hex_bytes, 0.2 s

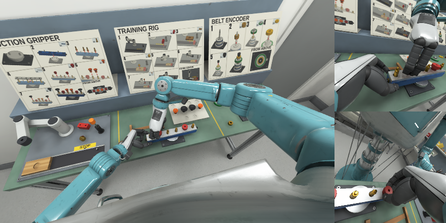R -37 530 262, 0 100 1, -42 1 -91, 19, tips 15 30 124, 21 65 124, 4 64 125. L -87 570 247, 76 62 20, 25 0 -97, 17, tips 15 -25 124, 14 -69 125, 6 -45 63. Base. Head -14 54. Camera 615, 0 81 58, 100 0 0

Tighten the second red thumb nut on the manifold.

8058008048087FDCD6F48800800800800800800800800800800800800800800800FCB800800800800800800800800800800800800800800
